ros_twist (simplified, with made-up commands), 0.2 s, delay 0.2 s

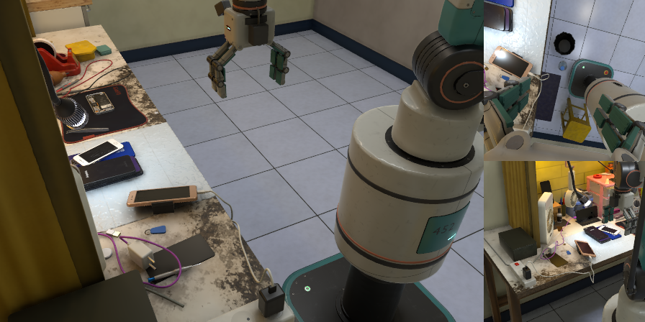R -163 -348 231, 0 0 -100, 1 100 0, 120. Camera 542 -708 629, -72 35 -60, 44 90 0

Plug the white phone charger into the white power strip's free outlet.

twist: {linear: {x: 0.043, y: -0.069, z: -0.019}, angular: {x: 0.15, y: -0.02, z: -0.75}}
gripper: {position: 0.108}
